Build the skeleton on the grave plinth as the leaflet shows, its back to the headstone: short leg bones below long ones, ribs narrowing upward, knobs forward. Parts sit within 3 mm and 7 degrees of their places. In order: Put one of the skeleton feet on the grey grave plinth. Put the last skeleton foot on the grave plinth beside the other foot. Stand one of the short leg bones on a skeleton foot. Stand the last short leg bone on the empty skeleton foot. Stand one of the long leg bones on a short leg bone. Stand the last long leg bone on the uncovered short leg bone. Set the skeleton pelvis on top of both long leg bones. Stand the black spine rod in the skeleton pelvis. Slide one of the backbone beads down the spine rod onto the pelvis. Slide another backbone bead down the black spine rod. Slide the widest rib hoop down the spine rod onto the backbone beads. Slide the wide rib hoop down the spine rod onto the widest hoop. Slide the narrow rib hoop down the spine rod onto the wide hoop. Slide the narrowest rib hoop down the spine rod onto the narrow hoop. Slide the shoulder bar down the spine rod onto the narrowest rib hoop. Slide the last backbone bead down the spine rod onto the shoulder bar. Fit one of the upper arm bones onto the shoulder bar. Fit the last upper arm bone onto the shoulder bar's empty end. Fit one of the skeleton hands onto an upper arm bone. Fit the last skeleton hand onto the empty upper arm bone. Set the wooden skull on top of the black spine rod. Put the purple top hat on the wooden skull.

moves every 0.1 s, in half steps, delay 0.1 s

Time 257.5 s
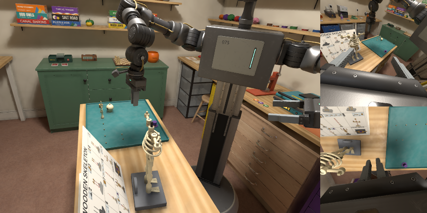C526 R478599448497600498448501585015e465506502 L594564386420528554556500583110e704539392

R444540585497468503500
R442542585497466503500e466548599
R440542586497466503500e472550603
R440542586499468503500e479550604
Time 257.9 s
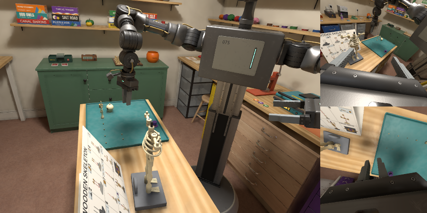C526 R466608466496600495429501570022e457513521 L594564386420527554556500583110e704539392

R443540583497468503500e487556602
R444540585497466503500
R443542587497466503500
R442542585496466502500
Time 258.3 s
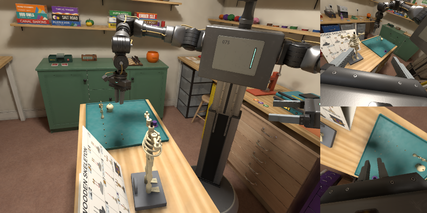C526 R454616483496600492414500552022e454524543 L594564386420527554556500583110e704539392

R444542585498466501500
R444542585498466501500
R443540583496468502500
R441540584496468502500
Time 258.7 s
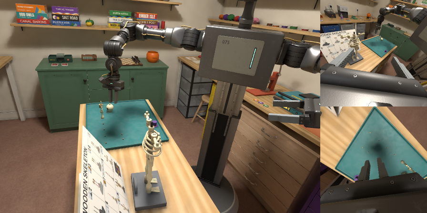C526 R442625501498599489405501530022e456533561 L594564386420528554556500583110e704539392

R442540585496466502500
R444540585496466502500
R444540585496466502500
R443540583496466502500
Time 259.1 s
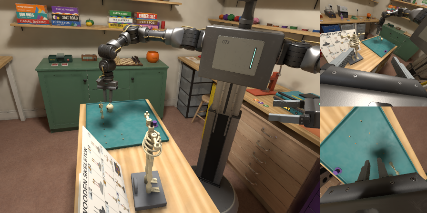C526 R430633518500599486400501506022e461538573 L594564386420528554556500583110e704539392

R444542585496466502500
R444542585496466502500
R451542575496470502500
R457546561498476501500
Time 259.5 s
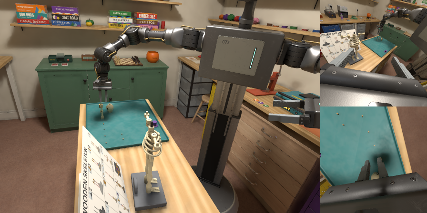C526 R418642536504599484402501482022e461540575 L594564386420528554556500583110e704539392

R472544541498484501500e488514464
R487536519e492516477
R497524508500498500500e496512486
R498512501e498508490
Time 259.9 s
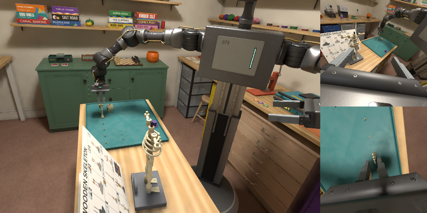C526 R413651543506598483404501472022e459542568 L594564386420528554556499583110e704539392

R500506500
R501502502501500502500
hold
hold
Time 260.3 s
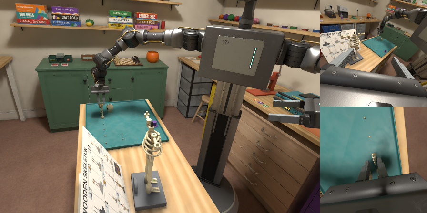C526 R413652544505598483404500472022e459543567 L594564386420528554556500583110e704539392

hold
R502518499500496500500
R501536497500494500500
R501548497
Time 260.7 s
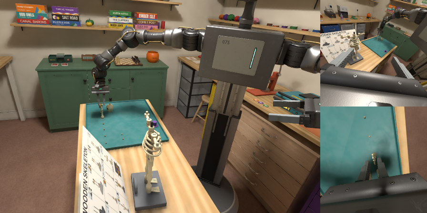C526 R413654543505598483404500470022e458543567 L594564386420528554556500583110e704539392

R499550498
R501540502
R501524502
R500510500
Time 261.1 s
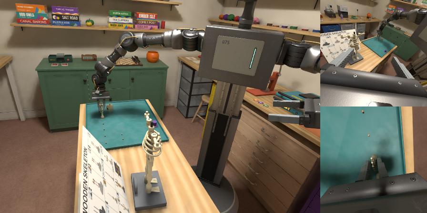C526 R413663543506598484405501470022e457549561 L594564386420528554556499583110e704539392

hold
R502500499
R500500500500498500478
hold
R500500500500500500500
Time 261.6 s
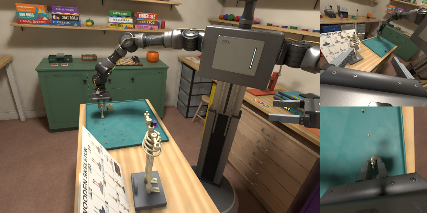C526 R413664543506598483405500469022e457550560 L594564386420528554556500583110e704539392

hold
hold
hold
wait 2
R501474502
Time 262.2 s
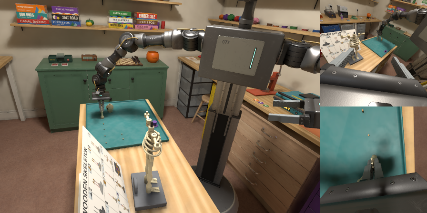C526 R413664543506598483405500469007e457550560 L594564386420528554556500583110e704539392

R501452502
R500450500500508500500
R502466499499516498500
R502484499500526500500
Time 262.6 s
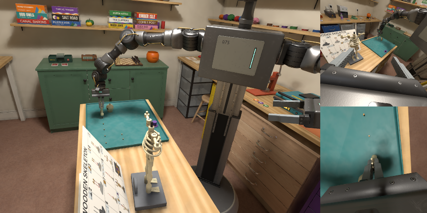C526 R413657543505598483404500471007e458545564 L594564386420528554556500583110e704539392

R499494498500534500500
R499500498500540500500
R500500500500540500500
R503498501500540500500
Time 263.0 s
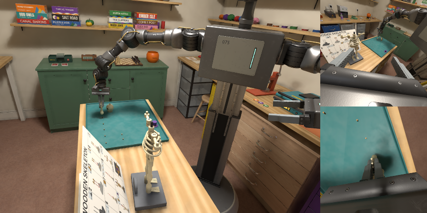C526 R413655543501598483400500494007e459543568 L594564386420528554556500583110e704539392

R502498499500540500500
R500498500500540500500
R500500500500538500500
R502500499500538500500
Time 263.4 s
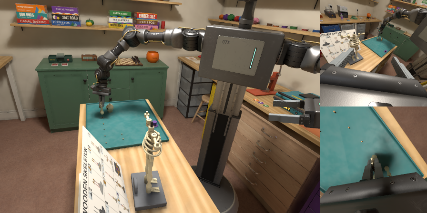C526 R413655543496599483403500523007e460542571 L594564386420528554556500583110e704539392

R502498499500540500500
R500498500502540499500
R501498502502540499500
R502500499500538500500
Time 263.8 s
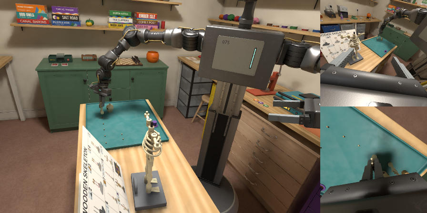C526 R414655543492599485413500549007e460542572 L594564386420528554556500583110e704539392

R501500502500540500500
R501498502500540500500
R503498501500540500500
R503498501500538500500
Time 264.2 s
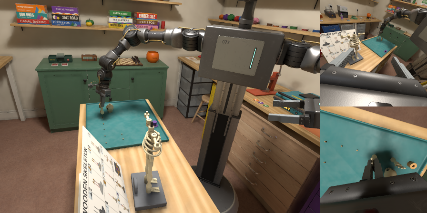C526 R414655543488599488431500572007e461541573 L594564386420528554556500583110e704539392

R502500499502540499500
R502500499502540499500
R502500499500540500500
R503498501500540500500
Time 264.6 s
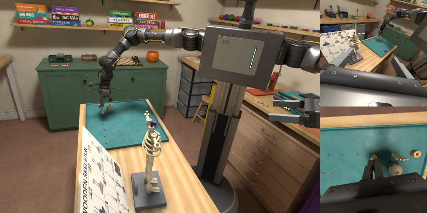C526 R414654543486599493454500589007e461541573 L594564386420528554556500583110e704539392

R502498504500540500500
R503498501500538500500
R503500501500538500500
R503500501501540497500
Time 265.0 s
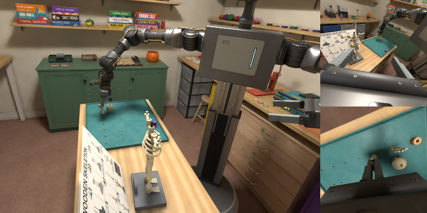C526 R415654544484599497481500598007e460541572 L594564386420528554556500583110e704539392

R503500501501540497500
R502498499500540500500
R503498501500538500500
R503498501500540500500
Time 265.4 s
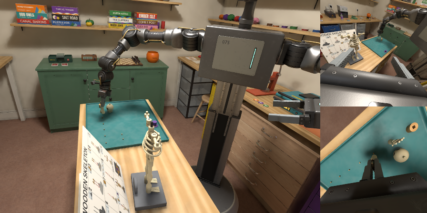C526 R415654544485599501509500600007e460542571 L594564386420528554556500583110e704539392

R503500501500540500500
R503500501500540500500
R503498501500540500500
R503498501500540500500
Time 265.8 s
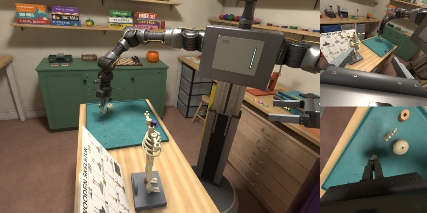C526 R416654544486599505537500593007e459542569 L594564386420528554556500583110e704539392

R504500500500540500500
R504500500499538498500
R504498500499536498500
R503498501500524500500
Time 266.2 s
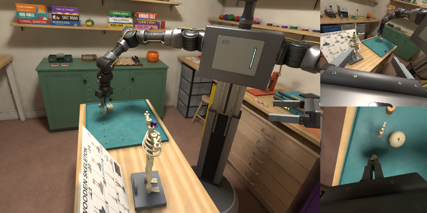C526 R416654544488599509562501579007e459543567 L594564386420528554556500583110e704539392

hold
R500500500
hold
hold
R503500501500516500500
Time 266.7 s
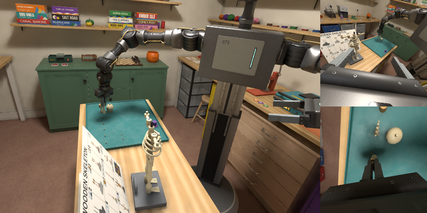C526 R417654544489599510570500572007e458543567 L594564386420528554556500583110e704539392

R503500501500532500500
R503498501500540500500
R504498498499540498500
R504500498499540498500e496498486
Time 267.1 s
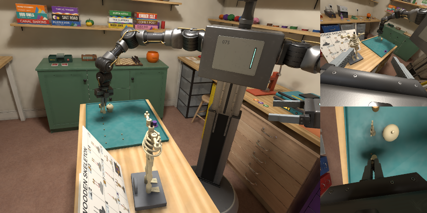C526 R417654544491599512582501558007e458544566 L594564386420528554556500583110e704539392

R504500500500540500500
R504498498500538500500
R505498502500540500500
R504498500500540500500
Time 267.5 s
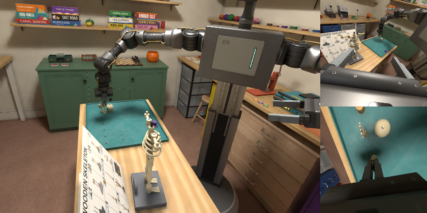C526 R418654544495599513595500532007e457544563 L594564386420528554556500583110e704539392

R504500500500538500500
R504500498499538498500
R504498498500540500500
R504498498500540500500
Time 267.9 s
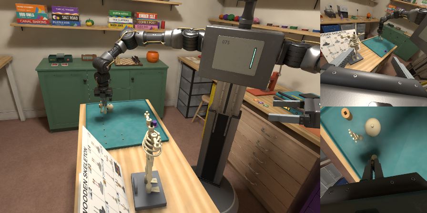C526 R418653544499599514600500504007e457545562 L594564386420528554556500583110e704539392

R504500500500540500500
R504500500500540500500
R504498500500538500500
R504498498498538501500
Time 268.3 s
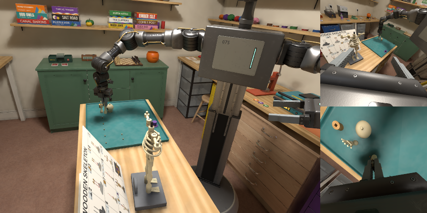C526 R419653544503599513597500475007e457545561 L594564386420528554556500583110e704539392

R504498498498540501500
R503500501500540500500
R502498499500540500500
R503498497500540500500
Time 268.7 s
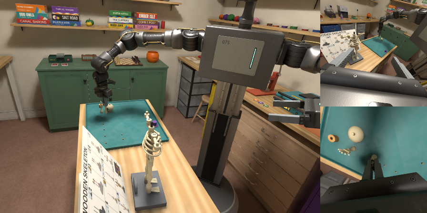C526 R420653544506599511586500449007e457546561 L594564386420528554556500583110e704539392

R504500498500538500500
R504500498498538501500
R504498498498540501500
R504498500500540500500
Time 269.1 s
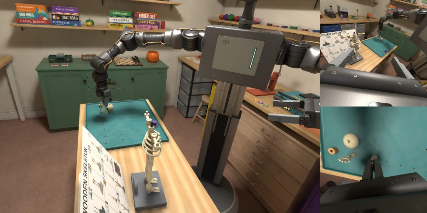C526 R421653543509599509568500427007e457546561 L594564386420528554556500583110e704539392

R504500498500538500500
R503500497500540500500
R504498498500540500500
R502498499498540501500
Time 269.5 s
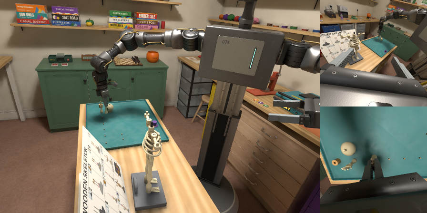C526 R421653543511599506544500410007e457546562 L594564386420528554556500583110e704539392

R502498499498538501500
R504498498500538500500
R504500498500540500500
R503502497500540500500
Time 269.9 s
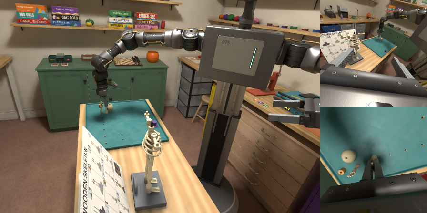C526 R422653542512599502517500401007e458546563 L594564386420528554556500583110e704539392

R502504499500540500500
R502510499500536500500
R502516499499530503500
R502522499499520503500
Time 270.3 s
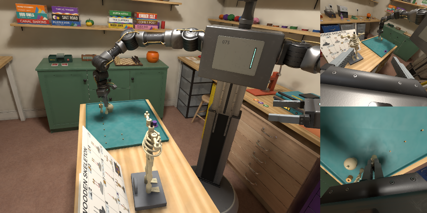C526 R422654542512599499489500401007e458546564 L594564386420528554556500583110e704539392

R500524500500510500500e499504487
R500520500
hold
R503504501
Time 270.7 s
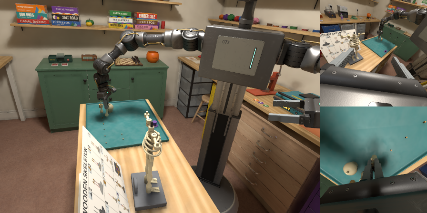C526 R422658542512599498480500402007e458547563 L594564386420528554556500583110e704539392

hold
R500500500500502500500
hold
hold
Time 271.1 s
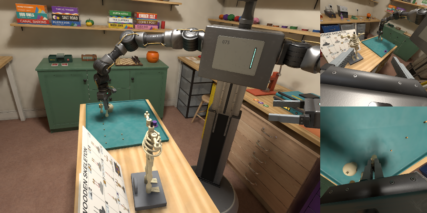C526 R422659542512599498479500402007e458548562 L594564386420528554556500583110e704539392

hold
R500510500
R500518500
R498520501
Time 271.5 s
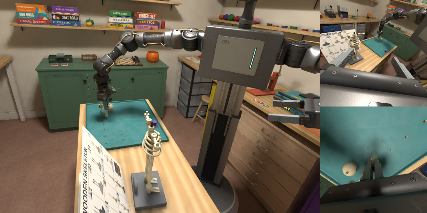C526 R422659542512599498479500402007e458548562 L594564386420528554556500583110e704539392

R498514501
hold
R500502500
hold
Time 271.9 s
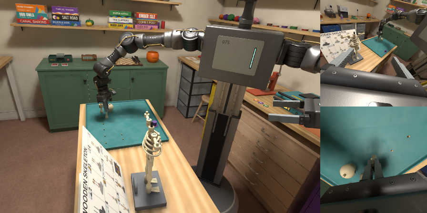C526 R422663542512599498479500402007e457550560 L594564386420528554556500583110e704539392

hold
hold
R500502500
R500504500
R500506500
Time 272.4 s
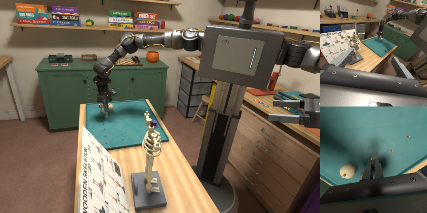C526 R422663542512599498479500402007e457550560 L594564386420528554556500583110e704539392

R500508500
R500508500
R500508500
R500500500
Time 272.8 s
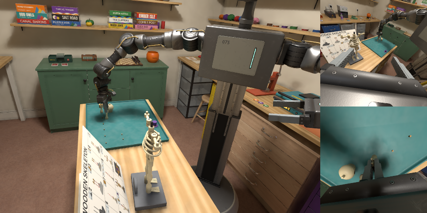C526 R422664542512599498479500402007e457551559 L594564386420528554556500583110e704539392

hold
hold
hold
hold
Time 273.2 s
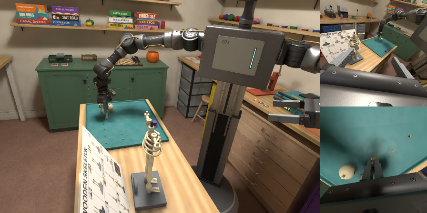C526 R422664542512599498479500402007e457551559 L594564386420528554556500583110e704539392

hold
R502500499498500501510
R500500500498500501508
R500500500
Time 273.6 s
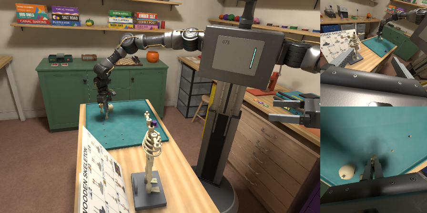C526 R422664542511599497479500402007e457551560 L594564386420528554556500583110e704539392

hold
R500494500500500500507
R500478500
R500458500
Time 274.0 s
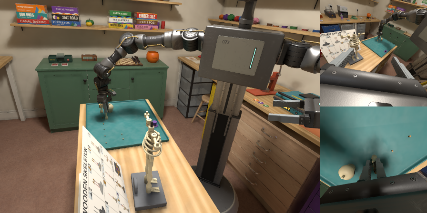C526 R422664542511599497479500402015e457551560 L594564386420528554556500583110e704539392

R501434502
R501430502501500497500
R496450502499500492500
R496480500497500488500
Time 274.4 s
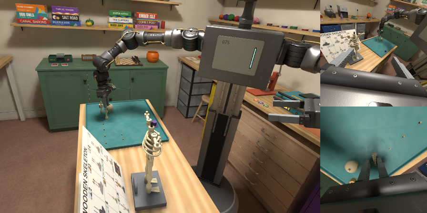C526 R422652542511599497479500402022e458544566 L594564386420528554556500583110e704539392

R495504498
R497516499
R501514502
R501506502
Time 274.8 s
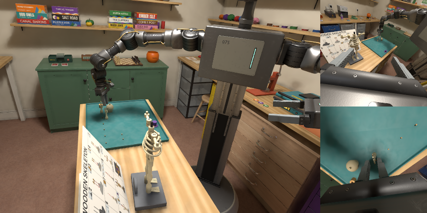C526 R421651542516599496479499402022e458546563 L594564386420528554556499583110e704539392

hold
hold
hold
hold
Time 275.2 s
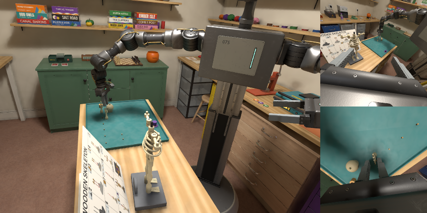C526 R421652542516599496479499402022e457546563 L594564386420528554556500583110e704539392

R502518499502498499500
R504536498
R503548497
R499550498
